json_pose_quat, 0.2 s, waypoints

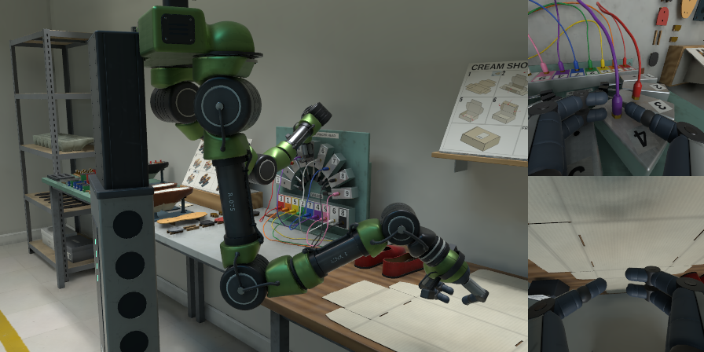R 517 -440 124, 55 20 -81, -35 94 0, 23, tips 0 -20 130, 12 20 130, -12 20 130. L 649 552 300, 2 37 -93, -19 91 36, 21, tips 0 19 129, 12 -18 131, -12 -18 130. Base. Camera -254 -1172 564, 39 90 -17, 92 -40 -1
{"right": {"position": [0.517, -0.440, 0.124], "rotation": [0.302, -0.168, 0.937, 0.054], "gripper": 0.023, "thumb": [0.000, -0.020, 0.130], "index": [0.012, 0.020, 0.130], "middle": [-0.012, 0.020, 0.130]}, "left": {"position": [0.649, 0.552, 0.300], "rotation": [0.028, -0.093, 0.977, 0.188], "gripper": 0.021, "thumb": [0.000, 0.019, 0.129], "index": [0.012, -0.018, 0.131], "middle": [-0.012, -0.018, 0.130]}, "base": [0.000, 0.000, 0.000]}

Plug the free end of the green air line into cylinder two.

{"right": {"position": [0.516, -0.440, 0.124], "rotation": [0.302, -0.168, 0.937, 0.055], "index": [0.012, 0.020, 0.131], "middle": [-0.012, 0.019, 0.130]}, "left": {"position": [0.648, 0.545, 0.317], "gripper": 0.023, "thumb": [0.000, 0.020, 0.129], "index": [0.012, -0.019, 0.130], "middle": [-0.012, -0.019, 0.130]}, "base": [0.000, 0.000, 0.001]}
